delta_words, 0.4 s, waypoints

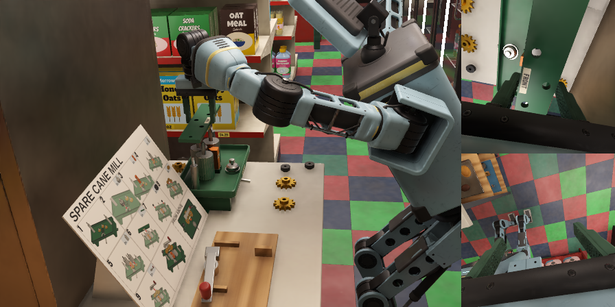R 272 442 1766, 0 100 0, 18 0 98, 110. L -118 527 1326, 0 100 -1, -98 0 17, 58. Base. Camera 741, -3 44 90, 100 7 0

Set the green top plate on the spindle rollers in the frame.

R right 0 L down 18 near 1 tipaway 0 close 10 B500500500
